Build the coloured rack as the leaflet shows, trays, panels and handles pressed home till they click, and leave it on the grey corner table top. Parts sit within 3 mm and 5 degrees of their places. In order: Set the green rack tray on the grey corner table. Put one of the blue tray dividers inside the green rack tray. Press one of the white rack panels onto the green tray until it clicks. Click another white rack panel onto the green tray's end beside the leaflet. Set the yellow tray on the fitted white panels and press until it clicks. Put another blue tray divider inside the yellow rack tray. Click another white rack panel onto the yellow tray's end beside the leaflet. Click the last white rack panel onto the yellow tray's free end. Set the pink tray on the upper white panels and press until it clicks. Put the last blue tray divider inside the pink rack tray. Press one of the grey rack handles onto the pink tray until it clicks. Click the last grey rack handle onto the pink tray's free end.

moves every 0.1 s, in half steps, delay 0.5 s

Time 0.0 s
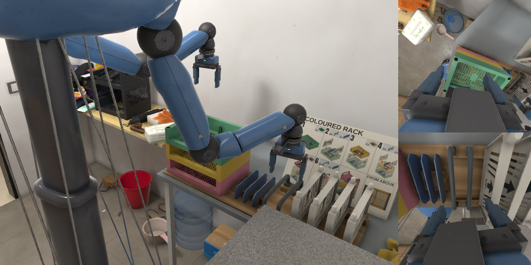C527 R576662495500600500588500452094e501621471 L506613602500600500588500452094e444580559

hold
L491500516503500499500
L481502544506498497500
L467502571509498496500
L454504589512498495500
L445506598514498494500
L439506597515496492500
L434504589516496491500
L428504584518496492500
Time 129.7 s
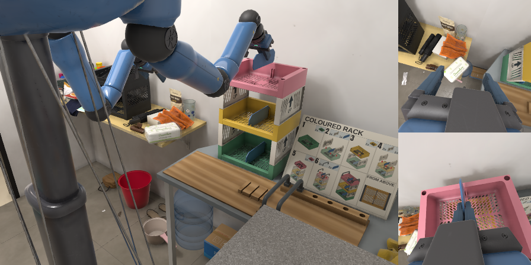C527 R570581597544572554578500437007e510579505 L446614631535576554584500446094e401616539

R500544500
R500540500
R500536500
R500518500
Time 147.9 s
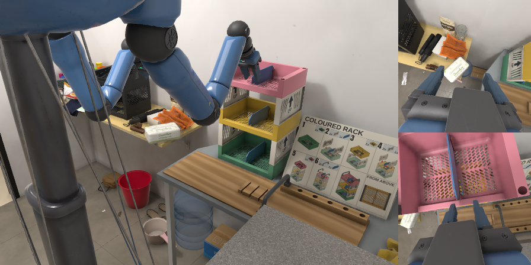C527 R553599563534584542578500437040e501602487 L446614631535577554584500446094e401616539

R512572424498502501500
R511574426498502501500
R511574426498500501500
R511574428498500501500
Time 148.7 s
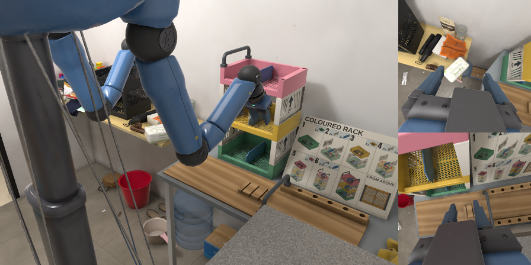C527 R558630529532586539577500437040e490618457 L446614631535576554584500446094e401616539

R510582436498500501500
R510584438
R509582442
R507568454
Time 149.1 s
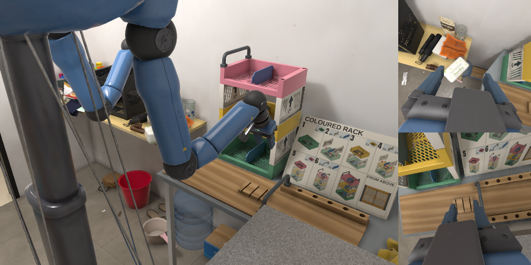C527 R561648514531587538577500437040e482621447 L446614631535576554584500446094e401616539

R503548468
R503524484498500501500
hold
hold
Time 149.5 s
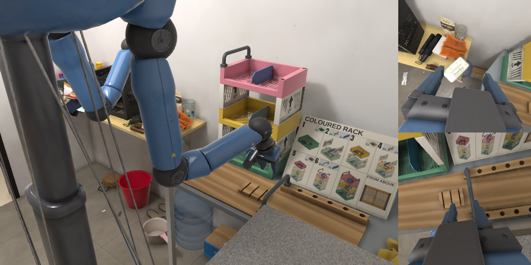C527 R563666500530588537578500437040e476622441 L446614631535576554584500446094e401616539

hold
R515512519
R532526541501502498500
R545538555
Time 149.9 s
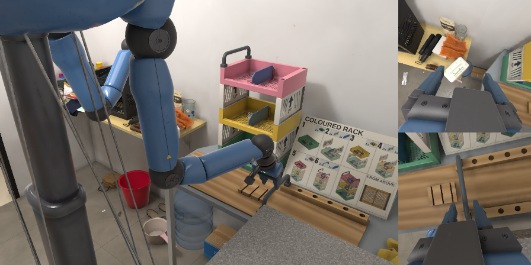C527 R564673496529589536578500437040e475622440 L446614631535576554584500446094e401616539

R548546558
R536548542
R517546522
R503530505
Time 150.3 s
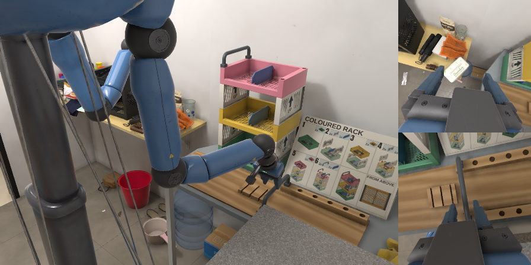C527 R567676500530588536577500436040e479622443 L446614631535576554584500446094e401616539

R498512499
hold
R500500500
R500502500500500500460
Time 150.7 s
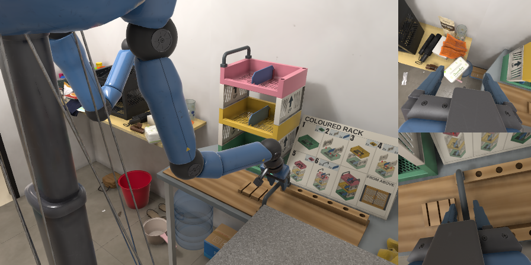C527 R575687510530588536577500436040e489620449 L446614631535577554584500446094e401616539

hold
hold
hold
hold
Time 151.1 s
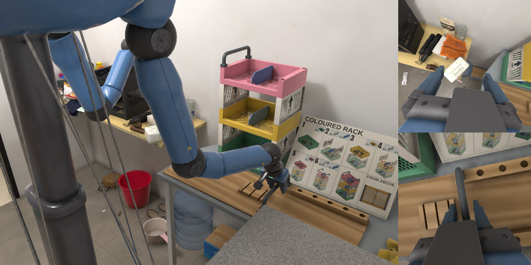C527 R575688510530588536577500436040e490619449 L446614631535576554584500446094e401616539

hold
hold
hold
R502472501
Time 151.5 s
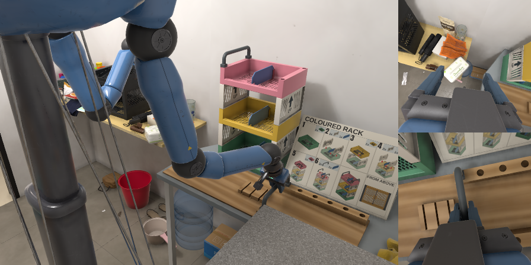C527 R575688510530588536577500436018e490619449 L446614631535577554584500446094e401616539

R502440501
R502416501
R503402503
R508396507
R516396511
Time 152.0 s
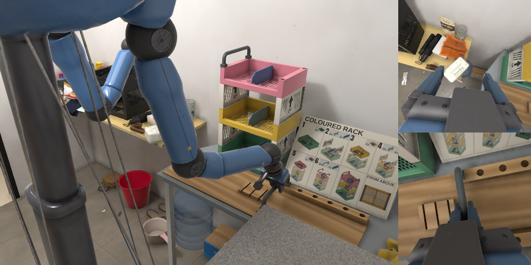C527 R575688510530588536577500436017e489620449 L446614631535576554584500446094e401616539

R522398517
R525398520
R529400523
R531402528
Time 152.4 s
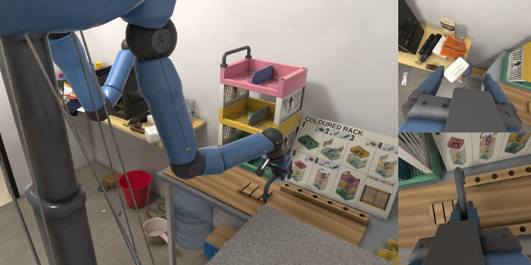C527 R576668510530588536577500436017e489620449 L446614631535576554584500446094e401616539

R532404532
R533406537
R534408541
R535410544
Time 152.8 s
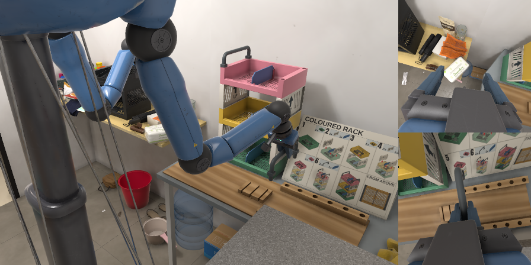C527 R581646514530588536577500436017e498616455 L446614631535576554584500446094e401616539

R534412547
R531412553
R527414556502502501500
R524416559
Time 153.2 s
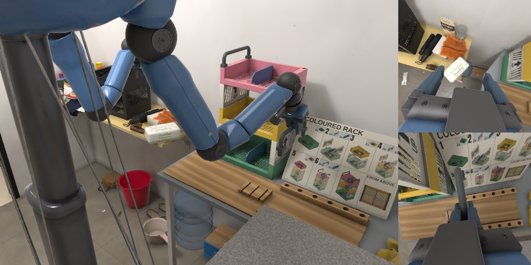C527 R588625521530588536577500436017e511608464 L446614631535576554584500446094e401616539

R519418564
R514418567
R508420571
R505422574
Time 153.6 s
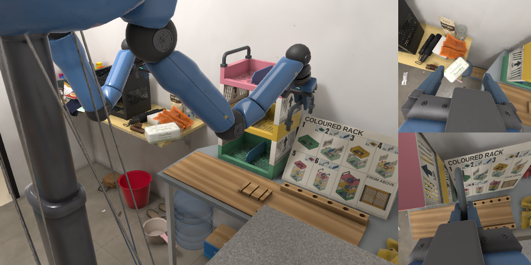C527 R595605532530588536577500436017e523596475 L446614631535576554584500446094e401616539

R499426577
R490432576
R485450573
R485470564
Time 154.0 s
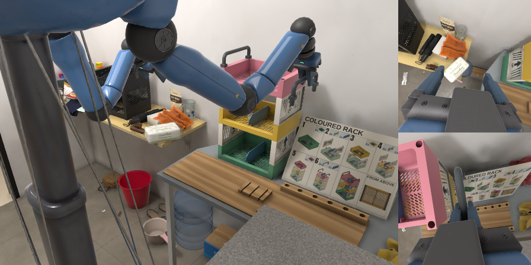C527 R599588547530588536576501436017e531579487 L446614631535576554584500446094e401616539

R489500545
R492522527
R497522512
hold
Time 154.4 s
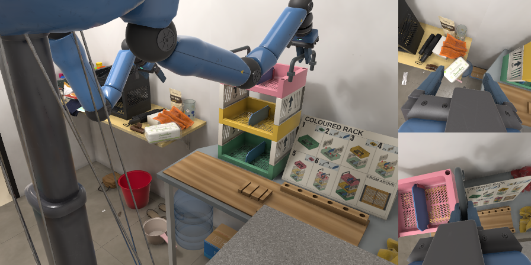C527 R598572564530588536576501436017e532563498 L446614631535576554584500446094e401616539

hold
hold
R496510499
R496522501
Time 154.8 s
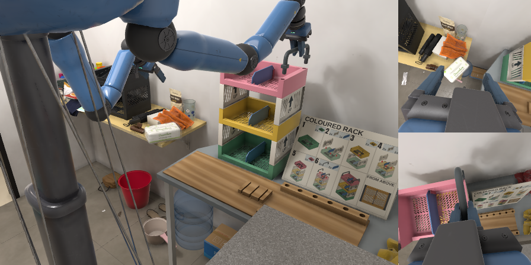C527 R596574573530588536577500436017e530560501 L446614631535576554584500446094e401616539

R498528501
R500526500
R501524498
R501522498
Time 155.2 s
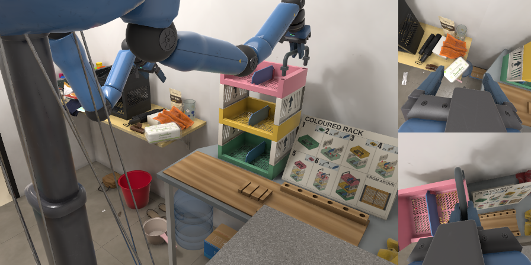C527 R596574573530588536577501436017e530561501 L446614631535576554584500446094e401616539

R501514498
hold
R498500499
hold
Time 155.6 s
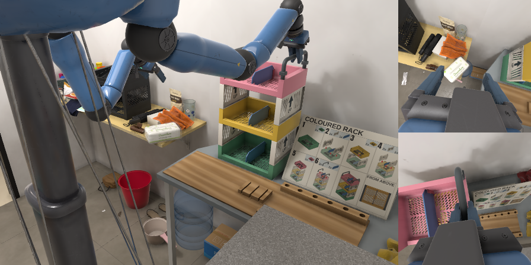C527 R596580573530588536577501436017e529565500 L446614631535577554584500446094e401616539

R500502500
R500514500498500501500
R502530501497500503500
R504542501495500503500
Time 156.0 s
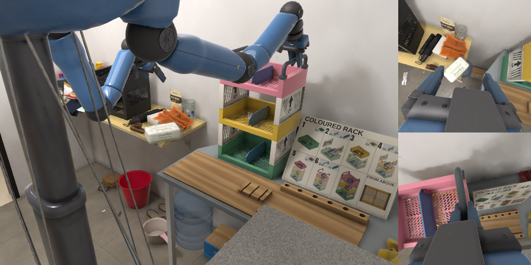C527 R596582573530588537576501436017e529566499 L446614631535576554584500446094e401616539

R506552502494500505500
R506554502
hold
hold
R502536501497500503500
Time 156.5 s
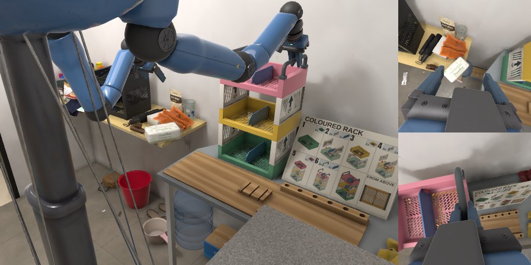C527 R596583573530588536576500436017e529564500 L445614631535576554584500446094e401616539

R500520500499500502500
R499504502500500500500
R498490499502500499500
R498488499
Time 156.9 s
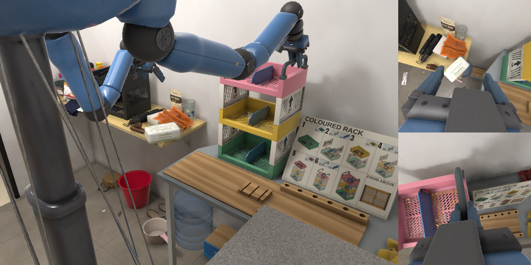C527 R596583573530589535577500436017e529563500 L445614630535576554584500446094e401616539

hold
hold
hold
hold
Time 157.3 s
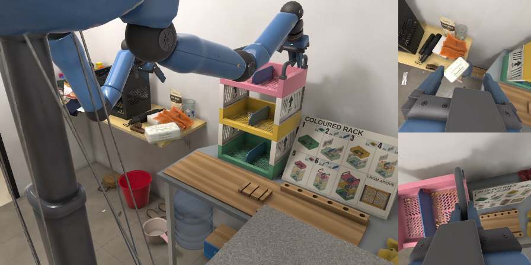C527 R596583573529589535577500436017e529565500 L446614631535577554584500446094e401616539

hold
hold
R497494497
R497498497500502500519
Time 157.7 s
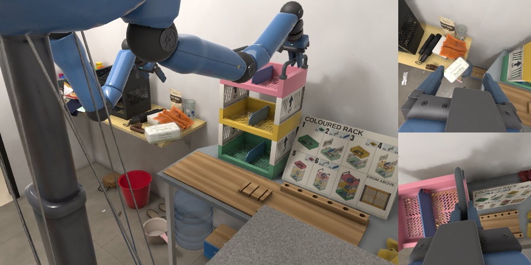C527 R596583573530588536577500436017e529565500 L446614631535577554584500446094e401616539

hold
R497498497
hold
hold
hold
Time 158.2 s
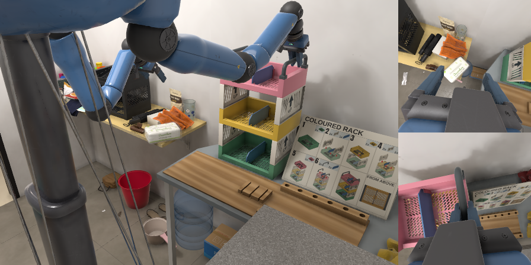C527 R596582573530588536577500436017e529565500 L446614631535577554584500446094e401616539

hold
hold
hold
hold
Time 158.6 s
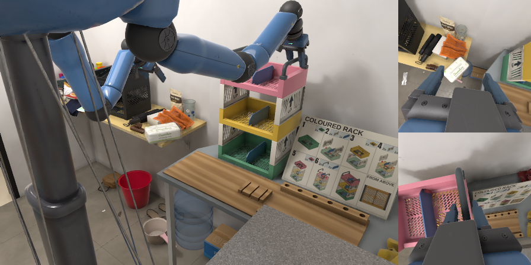C527 R596582573531588536576500435036e529565500 L446614631535576554584500446094e401616539

hold
hold
hold
R500472500
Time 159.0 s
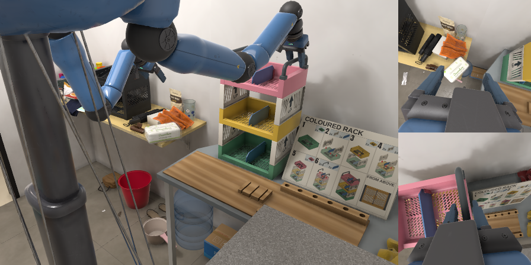C527 R596582573530588536576500435036e529565500 L446614631535577554584500446094e401616539

R499442498
R493422494502500499500
R486420485505500497500
R472436469510500493500
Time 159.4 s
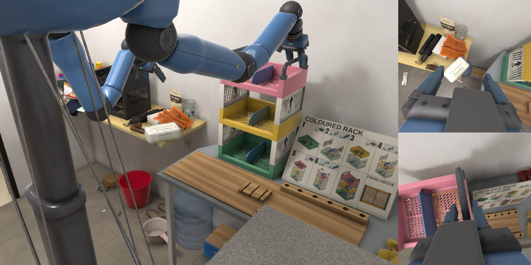C527 R596582573530588536576500435036e529565500 L446614631535576554584500446094e401616539

R456458452514500487534
R445478440517500484500
R437490432522500483500
R431502428522500481500
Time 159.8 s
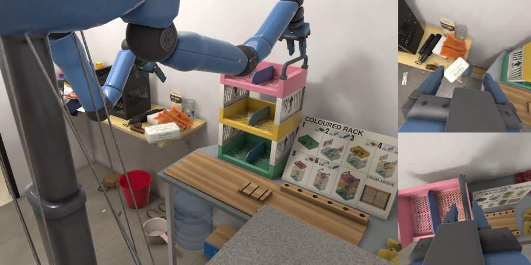C527 R594567572531587537576500435036e530560501 L446614631535576554584500446094e401616539

R430508425523500480500
R438510434520500483500
R451510448516500488500
R470508468509500492500
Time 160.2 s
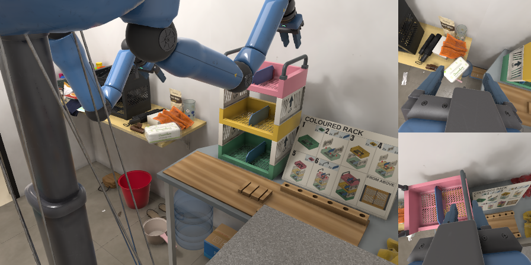C527 R583561559541577549576500435036e524578495 L446614631535577554584500446094e401616539

hold
R500502500
hold
hold
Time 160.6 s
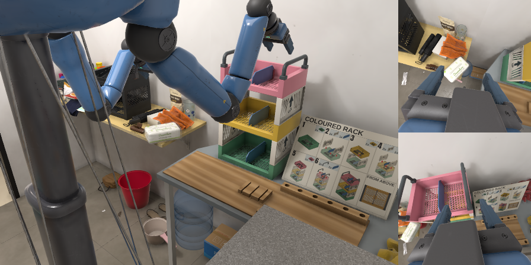C527 R570562545550563559576500435070e515596484 L446614631535576554584500446094e401616539

hold
hold
hold
hold
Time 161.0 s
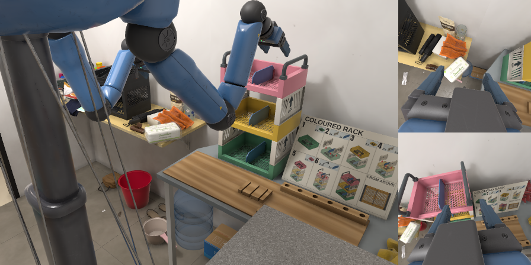C527 R568563544551562560576500435070e513598483 L446614631535577554584500446094e401616539

hold
hold
hold
hold
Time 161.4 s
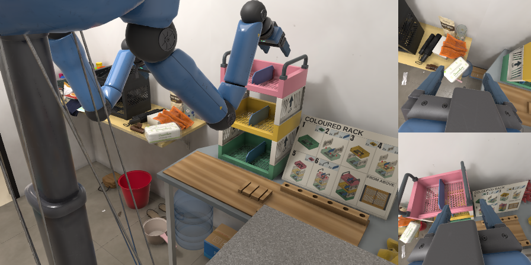C527 R568563544551562560576500435070e513598483 L446614631535576554584500446094e401616539

hold
hold
hold
hold
hold
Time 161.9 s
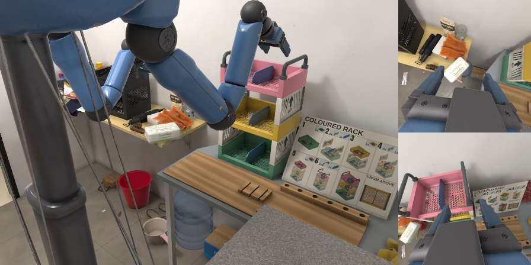C527 R568563544551562560576500435070e513598483 L446614631535576554584500446094e401616539

hold
hold
hold
hold
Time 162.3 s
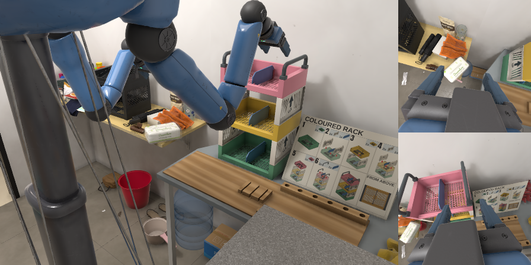C527 R568563544551562560576500435070e513598483 L446614631535576554584500446094e401616539

hold
hold
hold
hold
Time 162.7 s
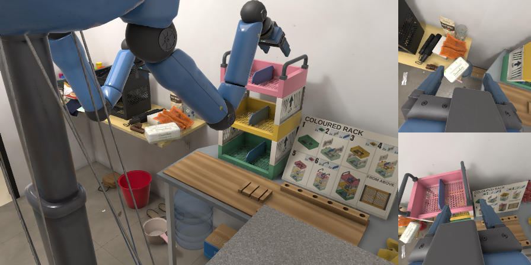C527 R568563544551562560576500435070e513598483 L446614631535576554584500446094e401616539

done
